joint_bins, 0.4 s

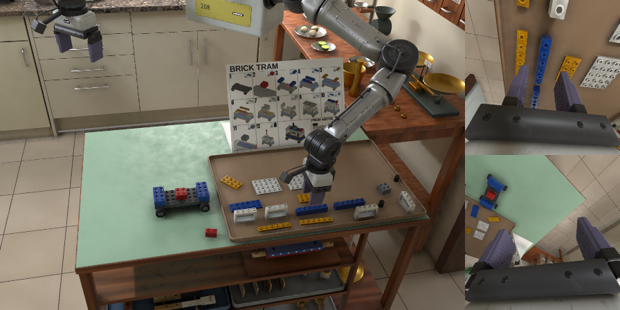R joints 99 28 -88 82 97 -98 54, 593 -139 437, 0 0 -100, 0 -100 0, 94. L joints 38 72 -68 96 71 -64 -24, 409 484 78, 0 0 -100, -76 -65 0, 41. Torso joints 468. Base. Camera 1385 711 958, -71 -36 -61, -47 88 4

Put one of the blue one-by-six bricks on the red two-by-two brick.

128 128 128 128 128 128 128 255 126 129 128 127 129 131 128 112 128 128 128 128
